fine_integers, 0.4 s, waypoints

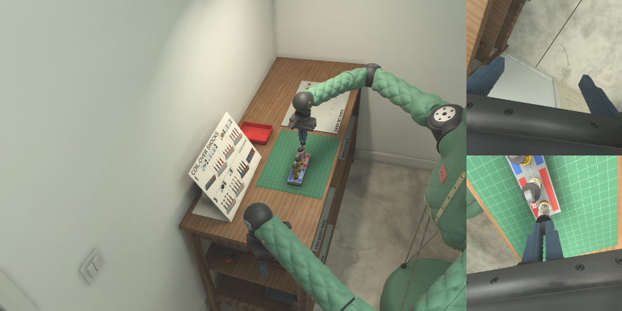R 627 -425 139, 1 0 -100, 89 -46 0, 6. L 821 257 231, 0 0 -100, 0 100 0, 110. Base. Camera 755 1018 1395, 10 -73 -67, -99 -3 -12
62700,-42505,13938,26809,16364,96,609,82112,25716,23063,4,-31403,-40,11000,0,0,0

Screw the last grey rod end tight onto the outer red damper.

62721,-42494,13791,28138,14079,-48,8,82138,25765,23021,3,-31411,-23,11000,-39,-56,2
